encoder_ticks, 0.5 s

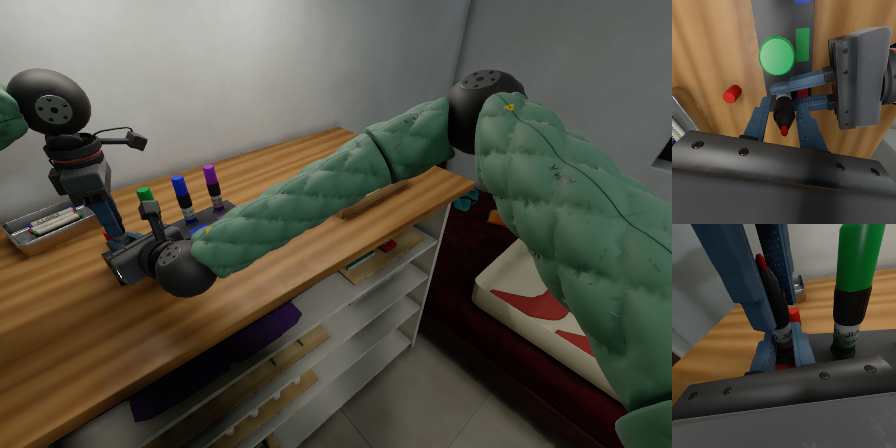R joints 101 2 -112 113 -5 -51 -68, 607 399 57, 52 83 -18, 85 -53 0, 20. L joints 112 73 -103 124 100 -94 168, 606 397 101, 0 0 -100, -88 -47 0, 34. Torso joints 442. Base. Camera 148 5 436, 80 -1 -59, -1 -100 1
3192,2067,779,3334,1990,1471,1277,20,3328,2881,879,3454,3184,983,3962,34,442,0,0,2048

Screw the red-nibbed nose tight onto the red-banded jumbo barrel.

3191,2067,779,3334,1989,1470,1277,1,3334,2880,869,3455,3182,984,3792,0,443,0,0,2048
